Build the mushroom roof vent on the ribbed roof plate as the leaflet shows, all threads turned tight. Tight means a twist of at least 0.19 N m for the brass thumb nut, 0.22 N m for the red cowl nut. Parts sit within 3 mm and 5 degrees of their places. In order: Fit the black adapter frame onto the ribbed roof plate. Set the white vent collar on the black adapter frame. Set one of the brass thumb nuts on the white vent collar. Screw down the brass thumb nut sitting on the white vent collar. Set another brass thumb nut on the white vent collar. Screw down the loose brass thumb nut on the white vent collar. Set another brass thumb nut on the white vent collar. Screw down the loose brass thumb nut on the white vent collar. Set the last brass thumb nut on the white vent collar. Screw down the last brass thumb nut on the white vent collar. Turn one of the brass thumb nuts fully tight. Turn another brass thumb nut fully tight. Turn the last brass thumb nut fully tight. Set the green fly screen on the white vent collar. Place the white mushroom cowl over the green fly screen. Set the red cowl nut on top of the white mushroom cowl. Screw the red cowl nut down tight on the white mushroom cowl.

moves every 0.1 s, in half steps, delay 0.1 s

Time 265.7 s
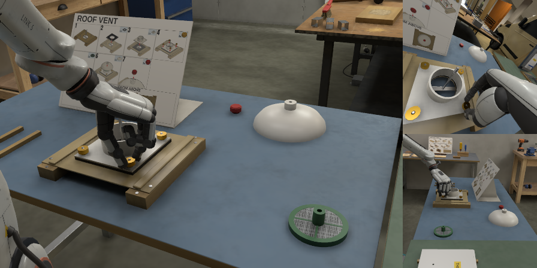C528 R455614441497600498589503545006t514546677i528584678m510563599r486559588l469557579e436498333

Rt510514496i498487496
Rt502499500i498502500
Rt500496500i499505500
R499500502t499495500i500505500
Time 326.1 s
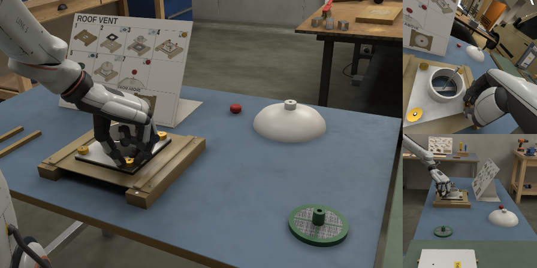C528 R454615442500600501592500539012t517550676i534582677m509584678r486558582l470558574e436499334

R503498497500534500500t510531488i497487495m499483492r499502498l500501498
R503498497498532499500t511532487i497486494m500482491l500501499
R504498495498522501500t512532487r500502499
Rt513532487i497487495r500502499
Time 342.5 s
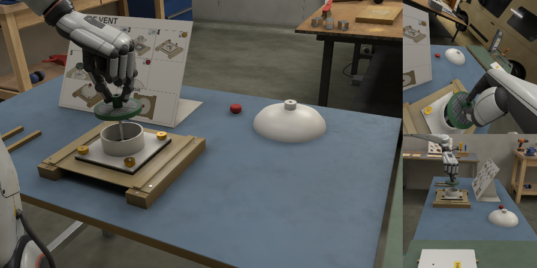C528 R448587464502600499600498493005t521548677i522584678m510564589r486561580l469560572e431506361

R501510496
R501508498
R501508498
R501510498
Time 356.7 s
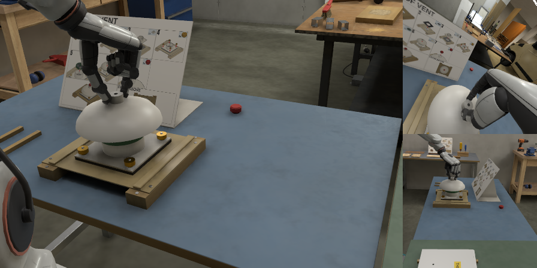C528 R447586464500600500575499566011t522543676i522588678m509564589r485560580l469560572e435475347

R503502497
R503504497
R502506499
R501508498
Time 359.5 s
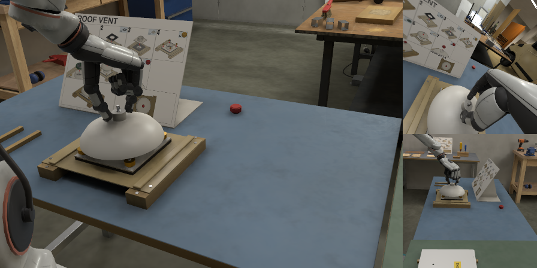C528 R447596464501600501575498566020t521538677i522595678m509562596r486558587l469557577e434476351

Rm500500503r500500503l500500502
Rm500500503r500500503l500500502
Rm500500503r500500503l500500502
Rm500500503r500500503l501500502
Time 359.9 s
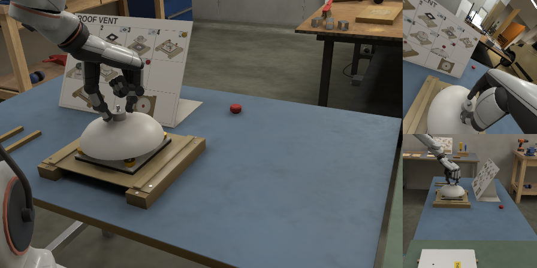C528 R447596464501600501575498566021t521537677i521596678m509562602r486558591l469557582e434476351

R508482502500498500500t500495500i500505500
R516454511t500490500i500509500m500500502r500499501l501499502
R534438526499496502500
R559446548499492502500t500495500
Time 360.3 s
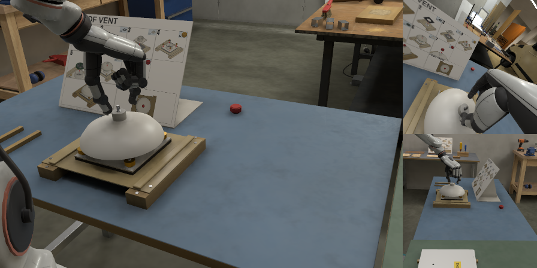C528 R449590466501600501574498567031t521531677i522603678m509562605r486557594l470556584e435476350

R578462564500490500500
R585472568500488500500
R584476570502488501500
R586480570502490501500
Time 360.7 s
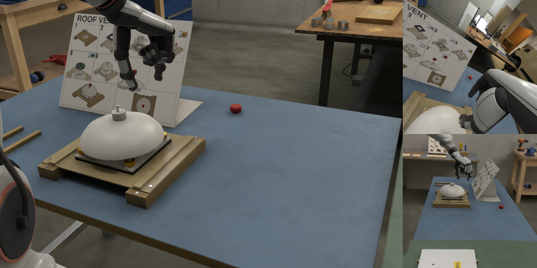C528 R465582480500600500569500573035t521528677i522605678m509562606r486557594l470555584e439478356

R586486570502490499500
R586492570502490499500
R584500570502488499500
R584510570504488499500
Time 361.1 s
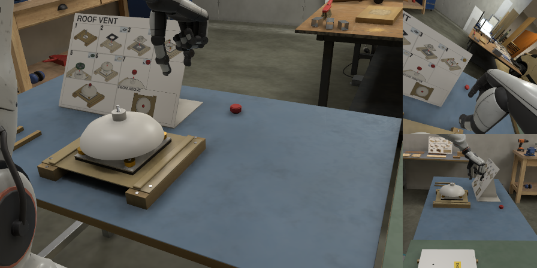C528 R483580496500600499562501578035t521528677i522605678m509562606r486557594l470555584e446485369

R581524567504490499500
R576542561502490499500
R571560558502490499500
R566572554504490499500
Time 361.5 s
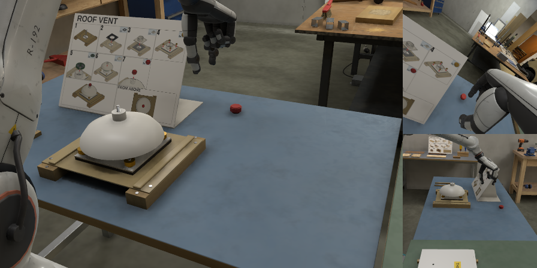C528 R502588512500600499555501584035t521528677i522605678m509562606r486557594l470555584e457501387

R562576553504490501500
R562578551504490501500
R557576547504490499500
R551574541504490499500
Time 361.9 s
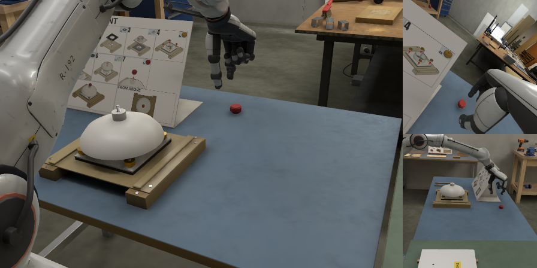C528 R513603523499600499548502588035t521528677i522605678m509562606r486557594l470555584e465516396

R537562531504492499500
R522552517
R507532506
R499514502502500499500
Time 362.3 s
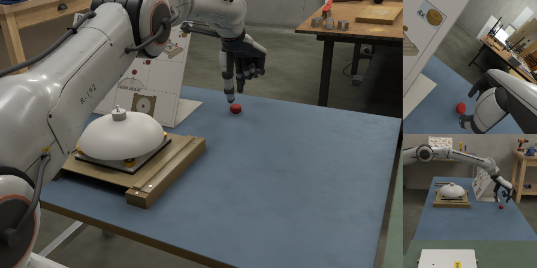C528 R520616529499600500544501590035t521528677i522605678m509562606r486557594l470555584e471535403

hold
hold
R499500498
hold
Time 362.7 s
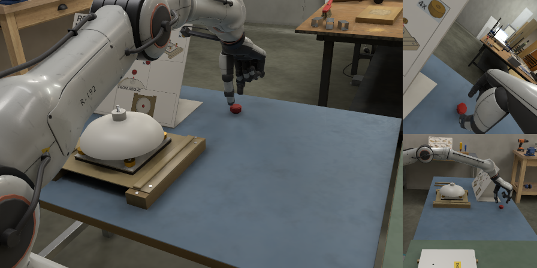C528 R520616529500600500544500590035t521528677i522605678m509562606r486557594l470555584e471535403

hold
R497498497
hold
hold
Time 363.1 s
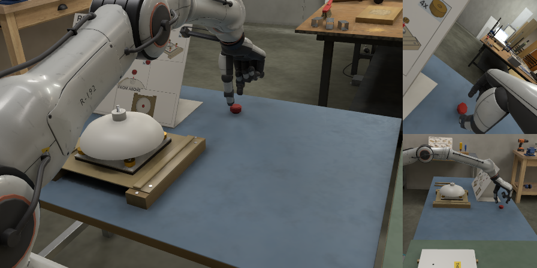C528 R520617529500600500544500590035t521528677i522605678m509562606r486557594l470555584e470535403

hold
R503518497t500504500i500497500
R505538495t501508499i501493499m500500497r500501498l500500498
R505544495t500503500i500497500m499500500r500501500l501500500
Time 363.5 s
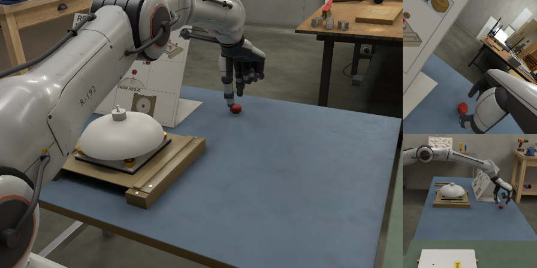C528 R520619529500600500544500590032t521530677i522604678m509562606r486557594l470555584e471536403

R501532496t500499500i499500500m500500501r500500501l500500501
R501514498i499502500r500500501
R499504498
hold
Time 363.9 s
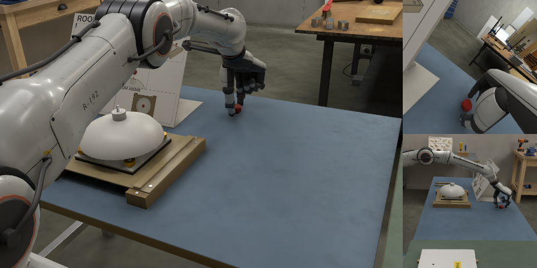C528 R521625529500600500544500590030t521531676i521602678m509562606r486557594l469555585e471539404

Rt500503500i500497500
Rt500505500i500495500
hold
Rt500504500i500495500
Rt500503500i500495500
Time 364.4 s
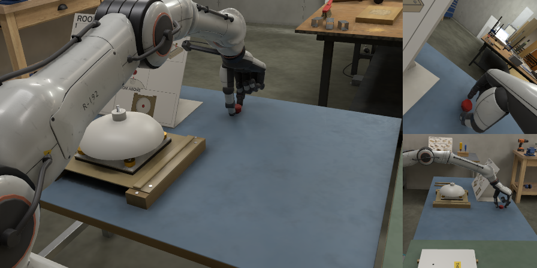C528 R520625529500600500544500590024t521535676i522599678m509562606r486557594l469555585e471539404

Rt500503500i500495500
Rt500504500i500495500
Ri500495500
Rt500504500i500495500
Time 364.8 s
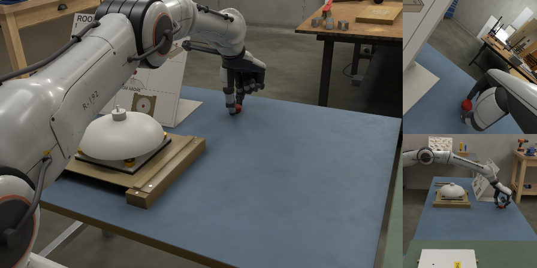C528 R521625529500600500544500590018t522538676i522593678m509562606r486557594l469555585e471539404

Rt500502499i500497499m500500499l501500499
Rt500507498i501493498m500500497r500500497l501500497
Rt500511497i501489496m500499495r500500496l501501496
Rt500512497m500500495r500500496l501501496
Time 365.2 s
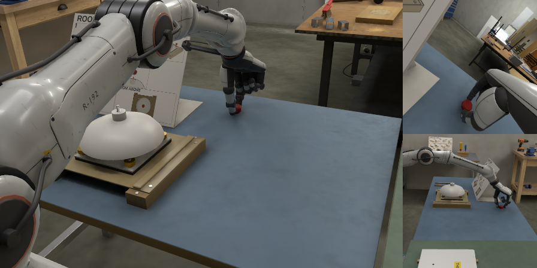C528 R520625529500600500544500590016t522540676i522591678m509562604r486557592l470556583e471539404

Rt501512497i502489497m500500495r500500496l501501496
Rm500500495r500500496l501501497
Rm500500496r500501496l500501497
Rm500500496r500501496l500501497
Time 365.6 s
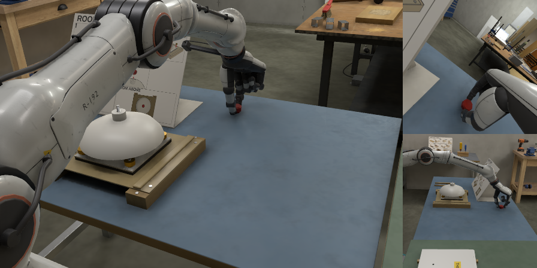C528 R520625529500600500544500590014t522541676i522590678m509562597r486557587l470557578e471539404

Rm500500496r500501496l500501497
Ri501488497m500500496r500501496l500501497
Rm500500496r499501497l500501497
R501496496
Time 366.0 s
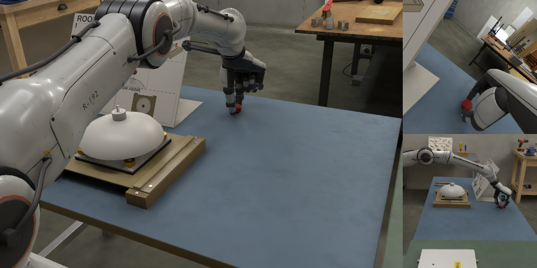C528 R521625529500600500544500590015t522541676i522591678m510562592r486558582l469559574e471539404

Rm500502498r499502498
hold
R501498498
hold
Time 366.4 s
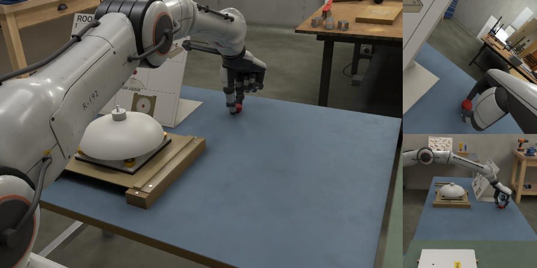C528 R521625529500600500544500590015t522541676i522591678m510564589r485560580l469559573e471539403

R495482495
R487456486
R472438473
R454444458
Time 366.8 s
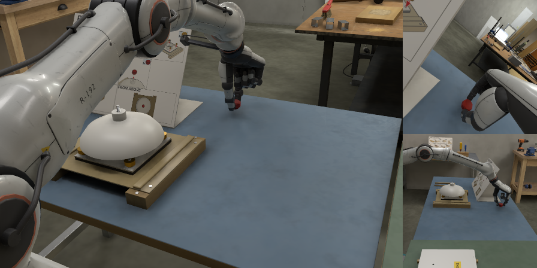C528 R519620527500600501544499590015t522541676i522591678m510564589r485560580l469559573e470534402

R438454447498500499500
R432460439
R427460434
R424462433
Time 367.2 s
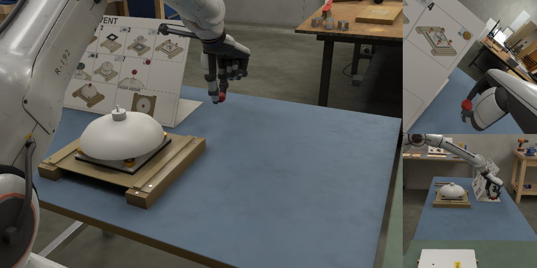C528 R506610516500600501544499590015t522541676i522591678m510564589r485560580l469559573e463512394

R425460433
R427462436
R427462434
R425462433
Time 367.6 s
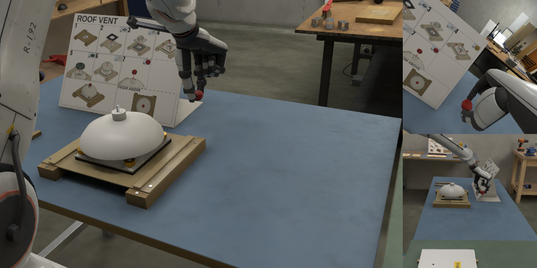C528 R490602502501600502544498590015t522541676i522591678m510564589r485560580l469559573e455495381

R425462433
R425460435
R425460435
R425462433
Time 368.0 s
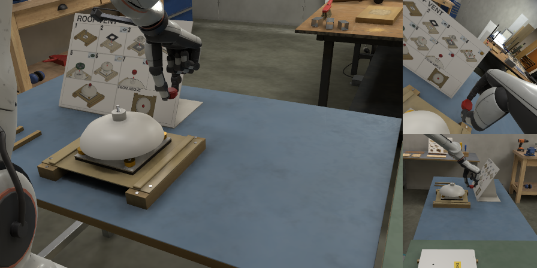C528 R474594487501600502544498590015t522541676i522591678m510564589r485560580l469559573e446483367

R425462433
R425460435
R429464436
R434472440
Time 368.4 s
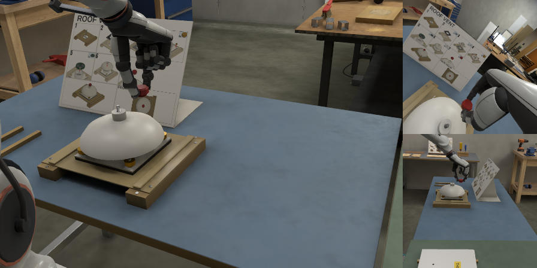C528 R458586473501600501544498590015t522541676i522591678m510564589r485560580l469559573e440476351

R444484449
R463504469
R482516484
R495514495
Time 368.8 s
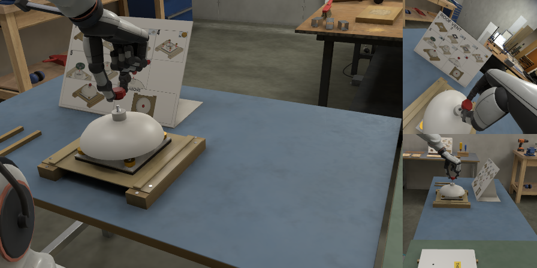C528 R448584464501600501544499590015t522541676i522591678m510564589r485560580l469559573e437474340

R501504498498500499500
hold
hold
hold
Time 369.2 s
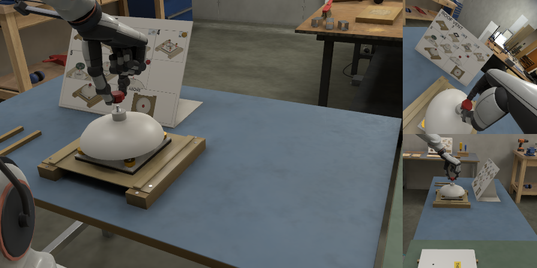C528 R448586464501600500544500590015t522541676i522591678m510564589r485560580l469559573e437474341

R501502498
R501504498502500501500
R501506498
R502506499
R502508499
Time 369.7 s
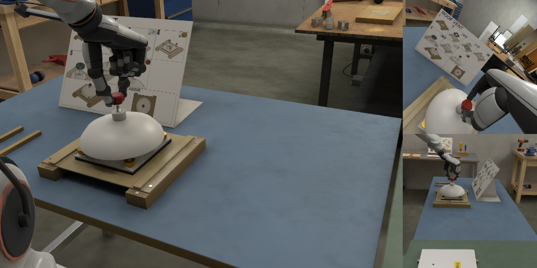C528 R448587464501600500544499590015t522541676i522591678m510564589r485560580l469559573e437474341

R501508498
R501506498
R501506498
R501508496
